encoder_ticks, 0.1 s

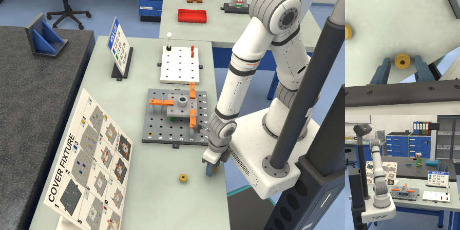R joints -91 27 146 -1 8 -117, 54 300 868, 0 0 -100, 50 -87 0, 47. Torso joints 543. Base. Camera -497 773 1816, 63 -34 -70, -44 -90 4
1009,2353,3706,2034,2134,714,47,543,0,0,2048

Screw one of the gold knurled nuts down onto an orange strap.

1009,2360,3706,2033,2126,716,47,543,0,0,2048
